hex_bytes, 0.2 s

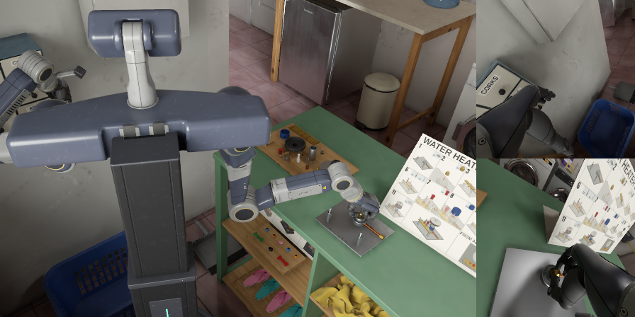R 425 1074 1007, -1 100 1, 99 1 15, 3, tips 18 34 106, 18 60 108, 6 43 67, -10 41 59, -21 39 54. L -519 764 1153, 0 100 0, 18 0 -98, 96, tips 15 12 123, 21 -106 124, 4 -106 125, -13 -107 122, -28 -102 104. Base. Camera 1102, 1 64 77, 100 -2 0

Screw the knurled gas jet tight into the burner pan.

8007F080280A7F8CA8FF480180F7F48007E67F68008007E98008008007FB8047F2800800800800800800000800800800800800800800800800800800800800800800800800800
